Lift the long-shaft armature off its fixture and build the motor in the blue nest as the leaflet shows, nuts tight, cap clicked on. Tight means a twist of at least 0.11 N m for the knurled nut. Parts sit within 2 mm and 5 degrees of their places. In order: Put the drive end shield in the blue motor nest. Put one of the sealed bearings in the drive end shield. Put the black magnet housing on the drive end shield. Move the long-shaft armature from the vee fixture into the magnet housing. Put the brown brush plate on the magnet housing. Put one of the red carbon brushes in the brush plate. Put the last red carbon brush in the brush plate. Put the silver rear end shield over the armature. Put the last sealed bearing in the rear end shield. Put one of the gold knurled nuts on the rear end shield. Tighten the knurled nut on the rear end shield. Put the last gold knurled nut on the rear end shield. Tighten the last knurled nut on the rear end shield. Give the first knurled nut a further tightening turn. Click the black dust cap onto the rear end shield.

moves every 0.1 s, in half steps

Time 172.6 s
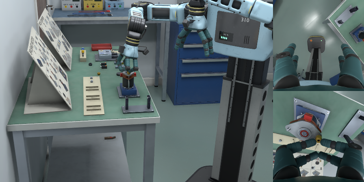C524 R489637613477597489545500411008t519487608i519512607m481507608r481492609e507584696 L557596576500600500420500560112t519566631i519434631m481434631r481566631e626560548

R508488494498448501500
R513490490500412500500t500499500i500502500m500507500r500493500
R518494486500384500500t500500501i500501501m500506500
R522496485500364500500t500500501r500496500
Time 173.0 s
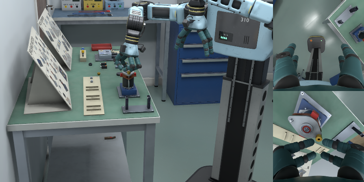C524 R490636611483597481575500434015t519484608i519516608m481514608r481486609e508583698 L557596576500600500420500560112t519566631i519434631m481434631r481566631e626560548

R523498488498356501500m500503501
R526498494498352501500i500501501
R528498499498350501500
R528498504498348501500
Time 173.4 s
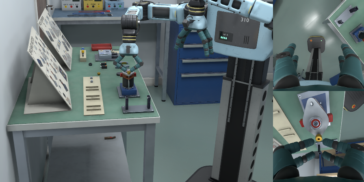C524 R494636610502597475600500505016t519484609i519516609m481516609r481484609e508583699 L557596576500600500420500560112t519566631i519434631m481434631r481566631e626560548

R527498508498348501500
R525498513497348499500
R522498517497350499500e485502463
R517498521500350500500e486502460
